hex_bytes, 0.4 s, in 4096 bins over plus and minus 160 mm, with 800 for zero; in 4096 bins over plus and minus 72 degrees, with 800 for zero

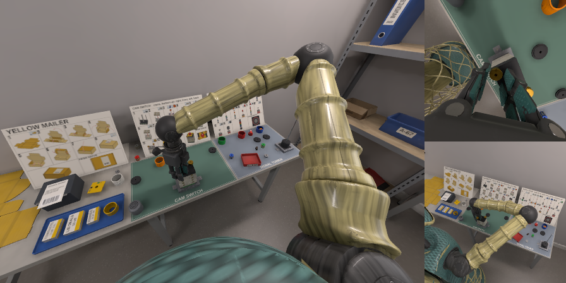R -138 503 366, 0 100 -1, 34 1 94, 31. Base. Camera 637, 0 66 75, 100 0 0

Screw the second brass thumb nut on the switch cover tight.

8027F58008017FC86EB9B800800800
